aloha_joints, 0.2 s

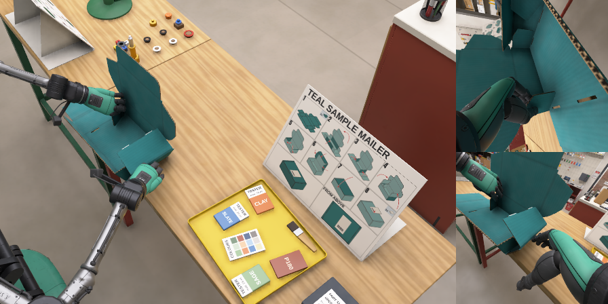R joints 67 69 -57 107 89 -45 13, 555 -201 881, -1 37 -93, 91 38 14, 94, tips 15 -8 124, 20 101 126, 4 101 125, -12 101 122, -28 100 105. L joints 98 43 -95 99 46 -43 -6, 656 103 877, 61 29 -73, -40 91 3, 0, tips 14 -39 124, 20 -51 126, 5 -50 124, -13 -48 122, -28 -50 109. Torso joints 179. Base. Camera 274 -984 2048, 38 48 -79, 79 -61 0
[1.714, 0.758, -1.653, 1.735, 0.807, -0.745, -0.097, 0.00, 0.014, -0.039, 0.124, 0.020, -0.051, 0.126, 0.005, -0.050, 0.124, -0.013, -0.048, 0.122, -0.028, -0.050, 0.109, 1.164, 1.209, -0.997, 1.873, 1.552, -0.784, 0.224, 0.98, 0.015, -0.008, 0.124, 0.020, 0.101, 0.126, 0.004, 0.101, 0.125, -0.012, 0.101, 0.122, -0.028, 0.100, 0.105, 0.179, 0.000, 0.000, 0.000]

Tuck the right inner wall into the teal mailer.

[1.706, 0.751, -1.659, 1.719, 0.820, -0.735, -0.104, 0.00, 0.018, -0.066, 0.112, 0.019, -0.034, 0.117, 0.005, -0.040, 0.118, -0.012, -0.044, 0.120, -0.034, -0.052, 0.110, 1.173, 1.224, -1.022, 2.004, 1.263, -0.782, 0.634, 1.00, 0.015, -0.010, 0.124, 0.021, 0.104, 0.125, 0.004, 0.104, 0.125, -0.012, 0.104, 0.122, -0.028, 0.103, 0.103, 0.179, 0.000, 0.000, 0.000]
